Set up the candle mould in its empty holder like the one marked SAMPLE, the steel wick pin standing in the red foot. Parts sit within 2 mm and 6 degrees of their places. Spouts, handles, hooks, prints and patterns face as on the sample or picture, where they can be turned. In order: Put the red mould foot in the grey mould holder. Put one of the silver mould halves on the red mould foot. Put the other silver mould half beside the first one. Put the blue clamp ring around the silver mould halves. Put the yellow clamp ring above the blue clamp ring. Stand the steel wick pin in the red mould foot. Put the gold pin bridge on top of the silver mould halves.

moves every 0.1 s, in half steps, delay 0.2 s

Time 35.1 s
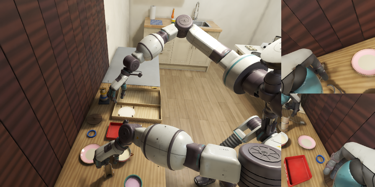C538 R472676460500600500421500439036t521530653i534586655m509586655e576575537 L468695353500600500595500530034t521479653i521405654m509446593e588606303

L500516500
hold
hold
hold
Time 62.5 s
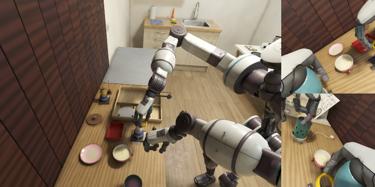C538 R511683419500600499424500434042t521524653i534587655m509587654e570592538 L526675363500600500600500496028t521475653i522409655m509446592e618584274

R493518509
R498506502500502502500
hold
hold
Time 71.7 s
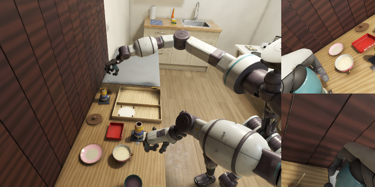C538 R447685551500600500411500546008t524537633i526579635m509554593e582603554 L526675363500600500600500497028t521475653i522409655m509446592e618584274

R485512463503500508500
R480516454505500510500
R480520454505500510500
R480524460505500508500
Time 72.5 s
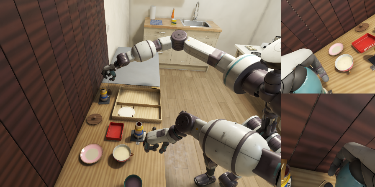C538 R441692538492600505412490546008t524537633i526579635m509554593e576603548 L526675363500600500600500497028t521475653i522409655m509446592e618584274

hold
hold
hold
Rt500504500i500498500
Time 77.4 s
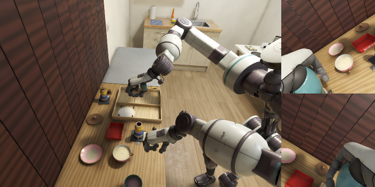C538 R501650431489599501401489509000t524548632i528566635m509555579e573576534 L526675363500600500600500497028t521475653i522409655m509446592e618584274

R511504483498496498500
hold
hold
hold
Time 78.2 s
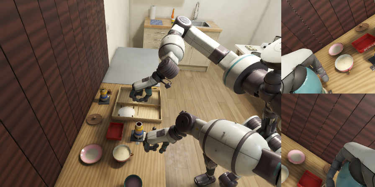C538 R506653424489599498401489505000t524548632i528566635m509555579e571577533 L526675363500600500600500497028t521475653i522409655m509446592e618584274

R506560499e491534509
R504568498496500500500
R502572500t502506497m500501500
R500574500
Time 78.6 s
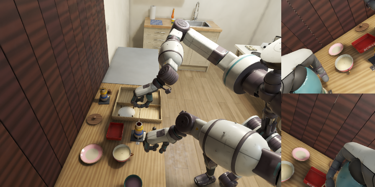C538 R508665423490599493401490505000t524548632i528566635m509555579e569583534 L526675363500600500600500497028t521475653i522409655m509446592e618584274

R498574500
R498570500
R500558500
R500544500e490526497
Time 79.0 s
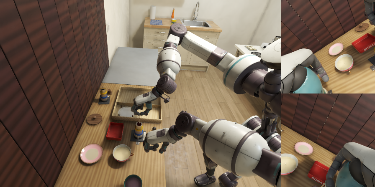C538 R508680423490599492401490505000t524548632i528566635m509556579e565589531 L526675363500600500600500497028t521475653i522409655m509446592e618584274

R500524500
hold
hold
hold
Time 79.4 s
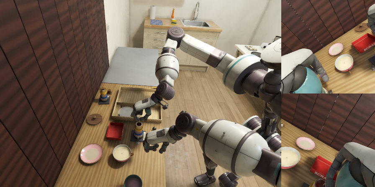C538 R508688423490599492401490505000t524548632i528566635m509556579e564592531 L526675363500600500600500497028t521475653i522409655m509446592e618584274

hold
R500502500
R500504500
R500506500
R500506500
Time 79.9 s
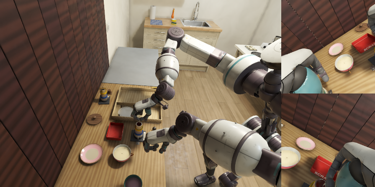C538 R508688423490599492401490505000t524548632i528566635m509556579e564592531 L526675363500600500600500497028t521475653i522409655m509446592e618584274

R500506500
R500506500
R500500500
hold
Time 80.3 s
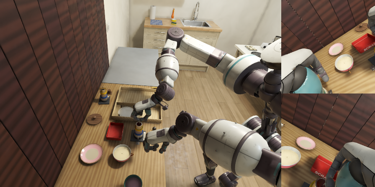C538 R508689423490599492401490505000t524548632i528566635m509556579e564593531 L526675363500600500600500497028t521475653i522409655m509446592e618584274

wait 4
Rt502506498
Rt501503499i501497499
Rt500499500i500500501
Ri500501500
Rt500499500
Ri500501499
Rt500498500i499502500
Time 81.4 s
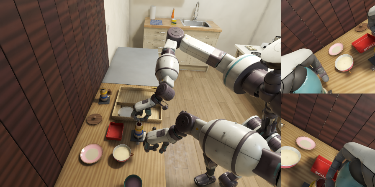C538 R508689423490599492401490505000t524546633i528567635m509556579e564593531 L526675363500600500600500497028t521475653i522409655m509446592e618584274

Rt500494500i499507499m500499502
Rt500488501i498513500m500499507
Rt500492500i499510500m500498509
Rt500496500i499505500m500499509
Rt500501500m500500507
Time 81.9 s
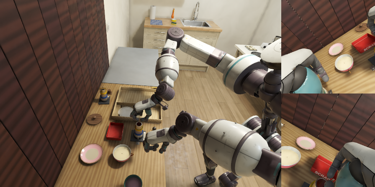C538 R508689423490599492401490505006t524538633i526577635m509554583e564593531 L526675363500600500600500497028t521475653i522409655m509446592e618584274

Ri500499500
Rm500501503
hold
hold
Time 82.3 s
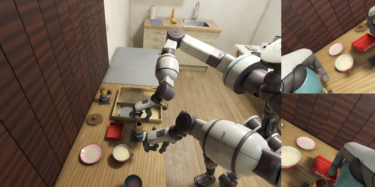C538 R508689423490599492401490505008t524538633i526579635m509554592e564593531 L526675363500600500600500497028t521475653i522409655m509446592e618584274

R502484500
R502468502
R502460502
R502460502
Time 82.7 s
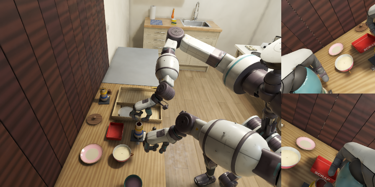C538 R508686423490599492401490505008t524538633i526578635m509555593e565591531 L525675363500600500600500496028t521475653i522409655m509446592e618584274

R502462502502500498500
R501462506504500496500
R497462512507500491500
R495464516509500487500
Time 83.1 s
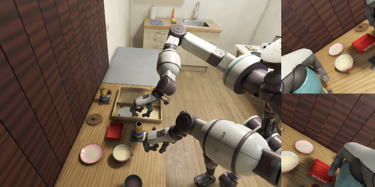C538 R509678424491599493401491505008t524538633i526578635m509555593e567587533 L526675363500600500600500497028t521475653i522409655m509446592e618584274

R495474516509500487500
R497482512507500489500
R499492506505500494500
hold
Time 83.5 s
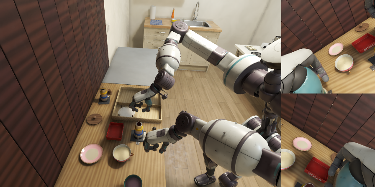C538 R508672428499600499400499505008t524538633i526578635m509555593e569583533 L526675363500600500600500497028t521475653i522409655m509446592e618584274

R500500500
hold
R500502502
R500510504494500504500
R501518506489502507500
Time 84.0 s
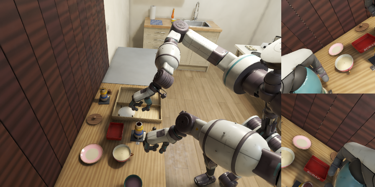C538 R508672428500600500400500505008t524538633i526578635m509555593e569582532 L526675363500600500600500497028t521475653i522409655m509446592e618584274

R503522506485502507500
R503522506483500508500
R503524506483500510500
R503526508483500510500
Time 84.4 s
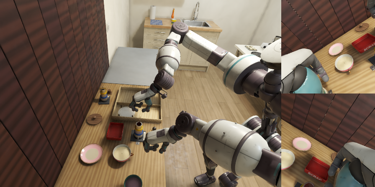C538 R508675428496600492400496506008t524538633i526578635m509555593e571587538 L526675363500600500600500497028t521475653i522409655m509446592e618584274

R503526506485500507500
R502528504487500507500
R500526500490502505500
R500528496494500503500e499522506
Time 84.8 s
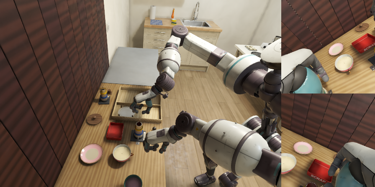C538 R508680429490598481401491507008t524538633i526578635m509555593e574594543 L526675363500600500600500497028t521475653i522409655m509446592e618584274

R499526494e494518499
R499528494498500500500
R499524492
R499522494
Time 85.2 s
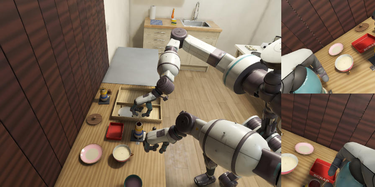C538 R508686428488597477401489507008t524538633i526578635m509555593e573598543 L526675363500600500600500497028t521475653i522409655m509446592e618584274

R500514496
hold
hold
hold
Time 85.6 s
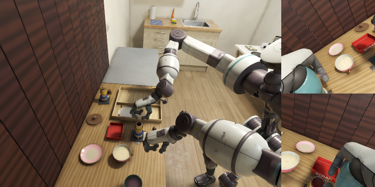C538 R508690427488597477401489507008t524538633i526578635m509555593e571599542 L526675363500600500600500497028t521475653i522409655m509446592e618584274

Rt500503500i500497500
R500498498t500501500i500499500m500500499
Rm499500500
Rt500503500i500497500
Rt500504500i500496500m500500501
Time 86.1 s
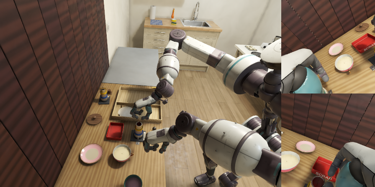C538 R508690427488597477401489507006t524539633i526577635m509555592e571599542 L526675363500600500600500497028t521475653i522409655m509446592e618584274

Ri500496500
Rt500504500i500495500
Rt500503500i501495500
Rt500503500
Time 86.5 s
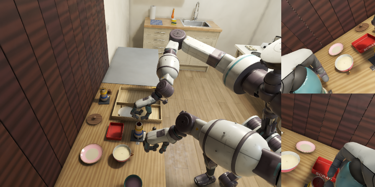C538 R508690427488597477401489507000t524543633i527573635m509554593e571599542 L526675363500600500600500497028t521475653i522409655m509446592e618584274

Rt500503500i501495500
Rt500504500i500496500
Rt500504500
Rt500500499i500500499
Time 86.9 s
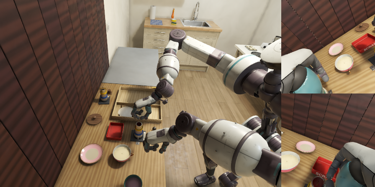C538 R508690427488597477401489507000t524547634i528567635m509554593e571599542 L526675363500600500600500497028t521475653i522409655m509446592e618584274

Rt501502498i501498498m500500497
Ri501497498m500499496
hold
Rt500503499i500496499m500500496
R500498496504500500500t501506497i501494497m500500496
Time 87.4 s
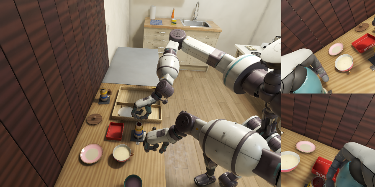C538 R508690427488597477401489507000t524547633i528567635m509554590e571599542 L526675363500600500600500497028t521475653i522409655m509446592e618584274

R499494494508500499500t501507497m500500496
R499492492510500499500i501494497m500500496
R499492492510500499500m500500496
R499494492510500499500m500500496
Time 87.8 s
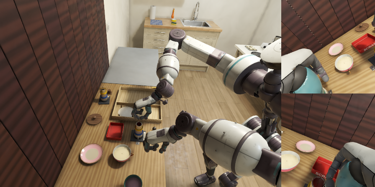C538 R508689427488597480401490507000t524548632i528566635m509554585e569597539 L526675363500600500600500497028t521475653i522409655m509446592e618584274

R497494492510500499500m500500496
R497494492510500499500
R499492492510502499500m500501498
R499492492510500501500
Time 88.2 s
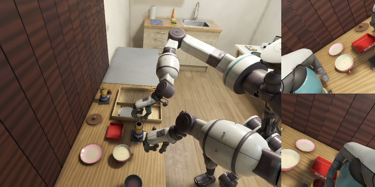C538 R508688425489599487401490506000t524548633i528566635m509554580e566593535 L526675363500600500600500497028t521475653i522409655m509446592e618584274

R499492492510500499500
R497494492510500499500
R497492492510500499500
R499490494510500499500
